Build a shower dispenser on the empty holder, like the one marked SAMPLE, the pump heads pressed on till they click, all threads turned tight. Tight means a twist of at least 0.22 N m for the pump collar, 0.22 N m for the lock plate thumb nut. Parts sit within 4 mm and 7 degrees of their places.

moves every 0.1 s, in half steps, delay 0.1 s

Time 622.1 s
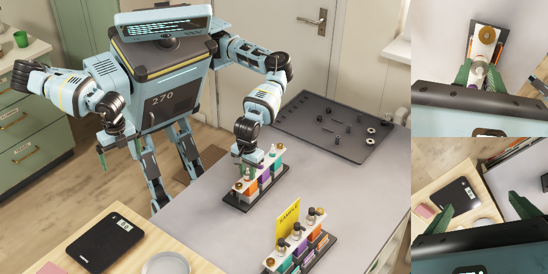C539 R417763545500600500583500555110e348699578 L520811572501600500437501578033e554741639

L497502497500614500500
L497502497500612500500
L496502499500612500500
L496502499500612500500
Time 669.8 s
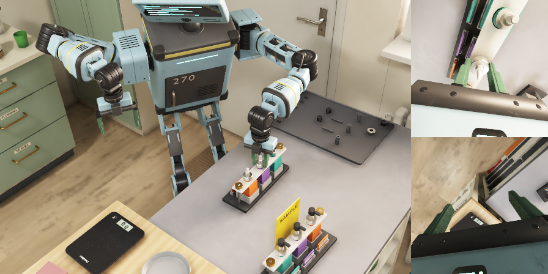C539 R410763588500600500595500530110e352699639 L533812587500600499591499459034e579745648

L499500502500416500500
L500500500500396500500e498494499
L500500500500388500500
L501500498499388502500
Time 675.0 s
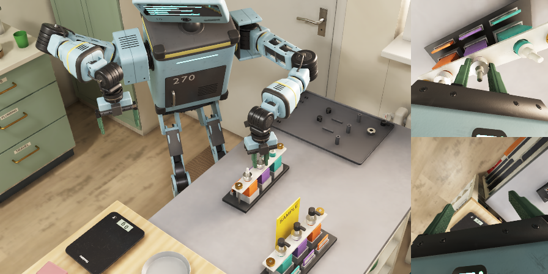C539 R410763588500600500595500530110e352699639 L533813587501600500597499524041e579745648

hold
L502500501
hold
hold
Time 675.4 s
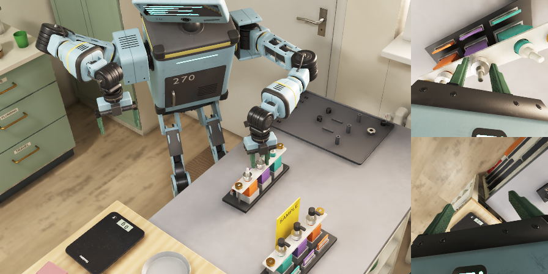C539 R410763588500600500595500530110e352699639 L533813587501600500597499524042e579745648

hold
L500488500
L500472500
L503448503500498500500e505466505
L509430506500494500500
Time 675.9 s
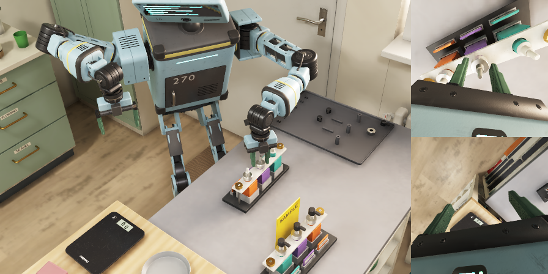C539 R410763588500600500595500530110e352699639 L533809587501600500597499524042e579741648

L524426512500488500500
L541438523500478500504
L561458535500466500500
L579480546500458500500
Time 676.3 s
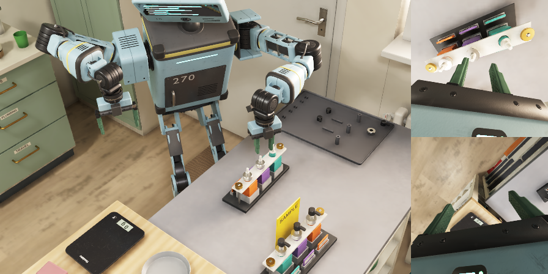C539 R410763588500600500595500530110e352699639 L540794591501600499593500536046e587734655

L588504550502454501500
L590520551502452501500
L588528550500452500500e552506570
L587530552500452500500
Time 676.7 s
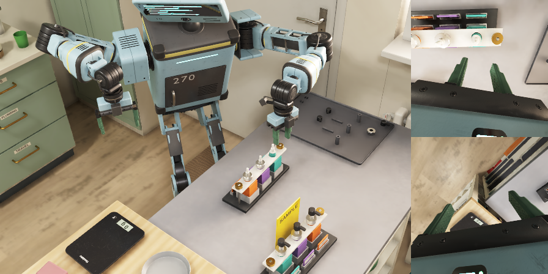C539 R410763588500600500595500530110e352699639 L559795602501600500575500566046e599736670

L587530552500452500500
L587530552502452501500
L588530550500452500500
L588530550500452500500
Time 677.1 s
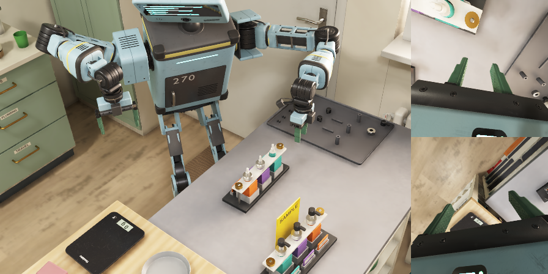C539 R410763588500600500595500530110e352699639 L576801612500600500550500587046e606738682

L588530550500452500500
L588530550500452500500e517508567
L588530550502452501500
L588530550500452500500
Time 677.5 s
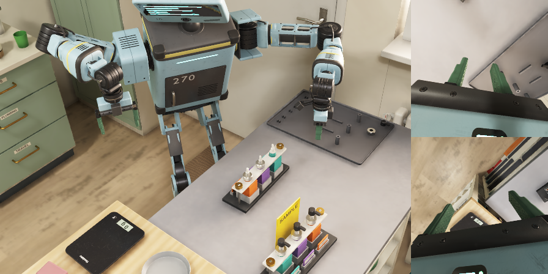C539 R410763588500600500595500530110e352699639 L595808623500600500515500599046e612742698

L587532552501452498500
L588528550501454498500
L588528550500454500500
L588530550500452500500
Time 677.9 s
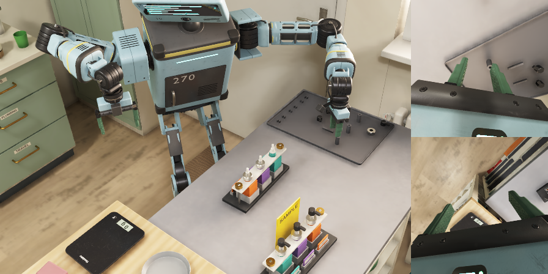C539 R410763589500600500595500530110e352698639 L617815636500600500475500597046e614745712

L587530552500452500500
L587530552500452500500
L588530550500452500500
L586528550501454498500
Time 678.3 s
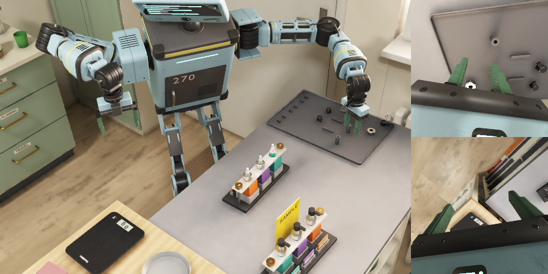C539 R410763588500600500595500530110e352698639 L636822647500600500441500581046e614747718

L579526546501458498500
L568524541501462498500
L552518528500472500500
L536512520500480500500
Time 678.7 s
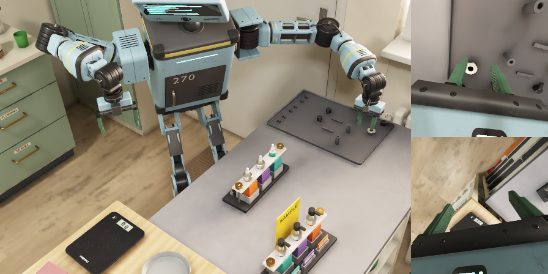C539 R410763588500600500595500530110e352698639 L652827656500600500420500559046e613749718

L522506512501488498500e502496494
L516504509501492498500
L509502505
L505502503500498500500
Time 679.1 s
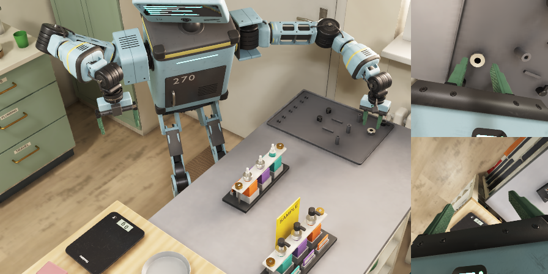C539 R410763588500600500595500530110e352699639 L657829659500600501415500552046e614749717

L503502503500498500500
hold
L500500500
hold
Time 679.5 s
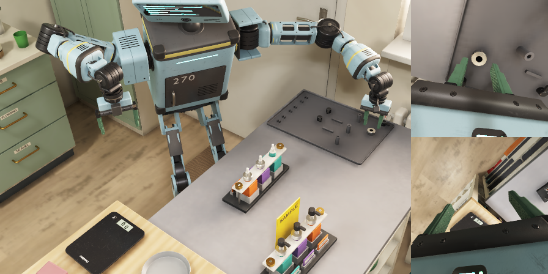C539 R410763588500600500595500530110e352699639 L657829659500600500414500551046e614749717

hold
L500508500
L500520500
L500532500
L500540500
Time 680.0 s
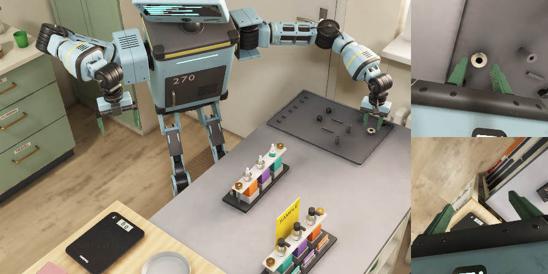C539 R410763588500600500595500530110e352699639 L658833659500600501414500551046e614750715

L500536500
L500524500
L501510498
hold
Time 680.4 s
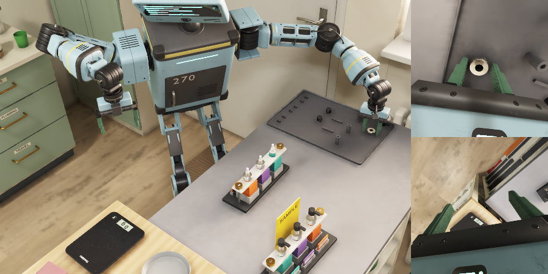C539 R410763588500600500595500530110e352699639 L658839659500600501414500551046e613752713

L500500500
L500500500500500500460
L500500500500500500460
L500500500500500500461
hold
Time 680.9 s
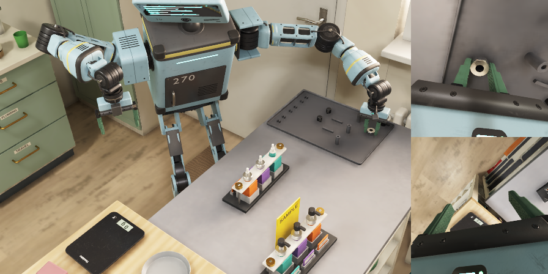C539 R410763588500600500595500530110e352699639 L658839659500600501414500551034e613752713

hold
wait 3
L500488500
L496476499500498500500
L480464490500486500500
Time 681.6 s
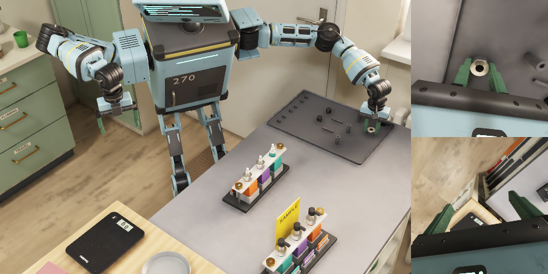C539 R410763588500600500595500530110e352699639 L658837659500600500414500551033e613751714

L458456478500474500500
L435456466500460500500
L418458457500448500500
L410462455500442500500
